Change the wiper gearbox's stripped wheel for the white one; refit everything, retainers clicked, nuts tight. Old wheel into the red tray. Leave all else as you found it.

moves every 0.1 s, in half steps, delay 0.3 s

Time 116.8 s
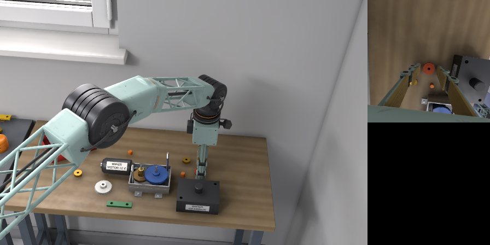C541 R531799540500600500494500400060e457674456

R433422483498490501500
R420440481497490502500
R410450480497490502500
R404462477498490504500
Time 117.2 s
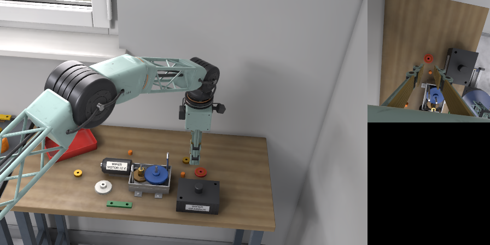C541 R522781537501600501499501400036e451656453

R400472474498490504500
R398490475498490504500
R397506478497490502500
R410530480497490502500
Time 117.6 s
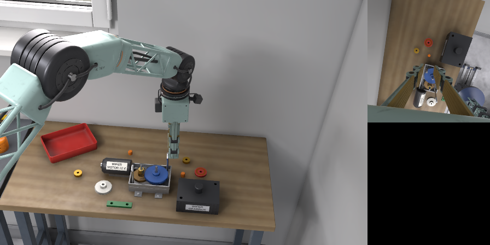C541 R502771533501600501507501400036e439635449

R428550484
R459568489498496504500
R484572496498498504500
R497558499
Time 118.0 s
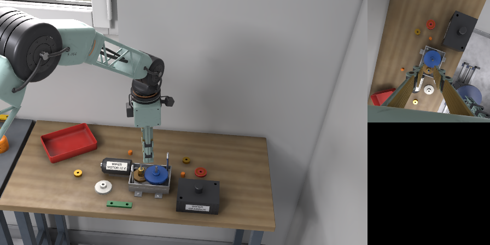C541 R482774528502600501514501401036e427622446

R500538500
R500518500
R500510500
hold
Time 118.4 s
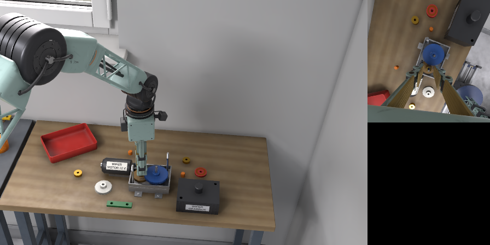C541 R478787527501600500515500401036e427627451

R500498500500500500464
hold
hold
hold
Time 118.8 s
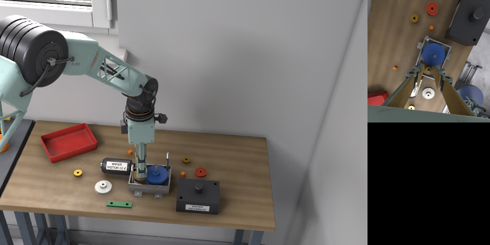C541 R478789527500600500515500401036e428629452

hold
hold
hold
hold
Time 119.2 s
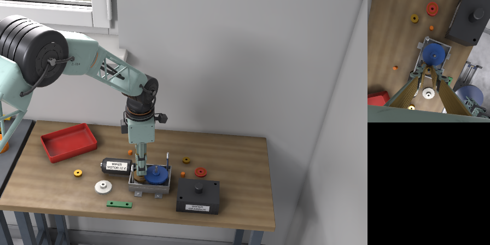C541 R478789527500600500515500401019e428629452

R500482500
R500464500
R499452498
R500454500
R500454504
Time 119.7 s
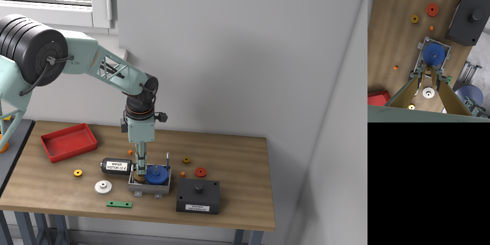C541 R478787527500600500515500401018e428628451

R501460513
R501486538
R503512565
R503538586
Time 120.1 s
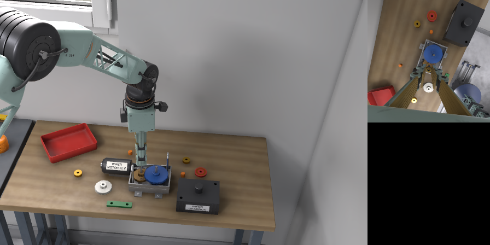C541 R478777527500600500515500401018e426623448

R504552592
R505566589
R504572579
R502572559
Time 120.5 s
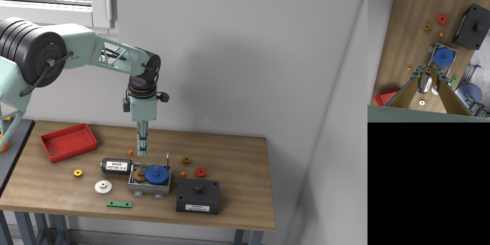C541 R478779542499600498515498401018e426632456

R501566538
R502552520506500499500
R500536504
R500518500
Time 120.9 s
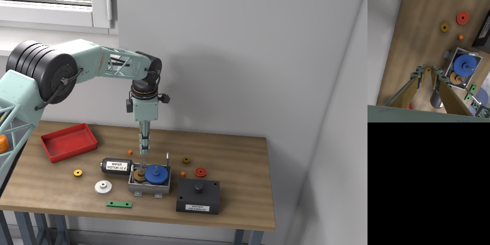C541 R479794557500600497515498401018e428653468

R499508498502500499517
R500502500
hold
hold
